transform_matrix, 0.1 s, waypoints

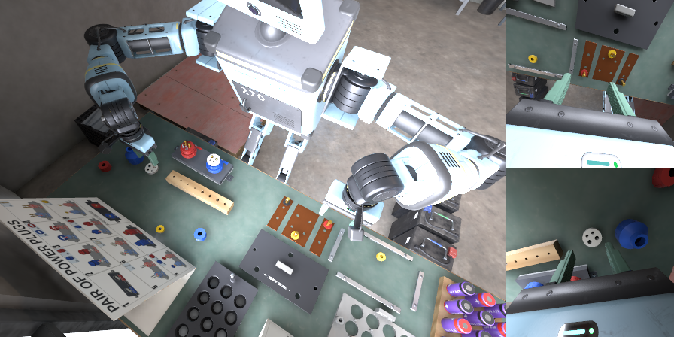R 460 -258 73, 0 1 -100, 1 -100 -1, 57. L 377 360 174, -1 -1 -100, 1 -100 1, 68. Base. Camera 686 270 754, -47 -25 -85, -51 86 3
right matrix: 1.000 0.014 -0.004 0.460 0.014 -1.000 0.006 -0.258 -0.004 -0.006 -1.000 0.073; gripper: 0.057
left matrix: 1.000 0.006 -0.005 0.377 0.006 -1.000 -0.012 0.360 -0.005 0.012 -1.000 0.174; gripper: 0.068
base: 0.000 0.000 0.000

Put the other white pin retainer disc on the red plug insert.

right matrix: 1.000 -0.010 0.001 0.463 -0.010 -1.000 0.000 -0.263 0.001 0.000 -1.000 0.047
left matrix: 1.000 0.006 -0.006 0.377 0.006 -1.000 -0.012 0.360 -0.006 0.012 -1.000 0.174
